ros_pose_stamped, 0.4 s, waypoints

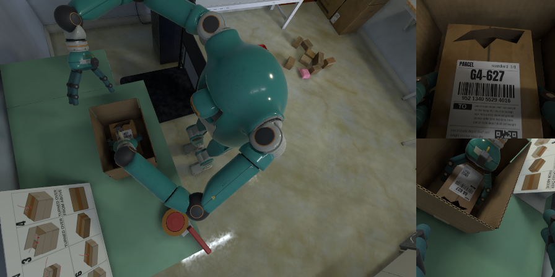R 522 -169 239, 9 64 -76, 81 40 43, 126, tips 0 -75 146, 12 74 147, -12 74 147. L 478 -40 50, -1 -58 -81, -100 2 0, 102, tips 0 61 145, 12 -58 147, -12 -58 147. Base. Camera 416 304 931, -31 -23 -92, -90 39 21
right_pose: {position: {x: 0.5225, y: -0.1691, z: 0.2394}, orientation: {x: -0.444, y: -0.827, z: -0.324, w: 0.117}}
right_gripper: {position: 0.1261}
right_thumb: {thumb_x: 0.0000, thumb_y: -0.0753, thumb_z: 0.1459}
right_index: {index_x: 0.0115, index_y: 0.0744, index_z: 0.1468}
right_middle: {middle_x: -0.0115, middle_y: 0.0743, middle_z: 0.1466}
left_pose: {position: {x: 0.4782, y: -0.0396, z: 0.0496}, orientation: {x: 0.664, y: -0.681, z: 0.215, w: 0.219}}
left_gripper: {position: 0.1021}
left_thumb: {thumb_x: 0.0000, thumb_y: 0.0611, thumb_z: 0.1454}
left_index: {index_x: 0.0115, index_y: -0.0580, index_z: 0.1469}
left_middle: {middle_x: -0.0115, middle_y: -0.0581, middle_z: 0.1469}
base: {forward: 0.0000, left: 0.0000, turn_left: 0.000}

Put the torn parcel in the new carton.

right_pose: {position: {x: 0.5227, y: -0.1692, z: 0.2393}, orientation: {x: -0.444, y: -0.827, z: -0.324, w: 0.117}}
right_thumb: {thumb_x: 0.0000, thumb_y: -0.0746, thumb_z: 0.1462}
right_middle: {middle_x: -0.0115, middle_y: 0.0734, middle_z: 0.1470}
left_pose: {position: {x: 0.4782, y: -0.0393, z: 0.0498}, orientation: {x: 0.665, y: -0.681, z: 0.214, w: 0.219}}
left_gripper: {position: 0.1090}
left_thumb: {thumb_x: 0.0000, thumb_y: 0.0646, thumb_z: 0.1454}
left_index: {index_x: 0.0115, index_y: -0.0614, index_z: 0.1469}
left_middle: {middle_x: -0.0115, middle_y: -0.0614, middle_z: 0.1469}
base: {forward: 0.0000, left: -0.0001, turn_left: 0.000}
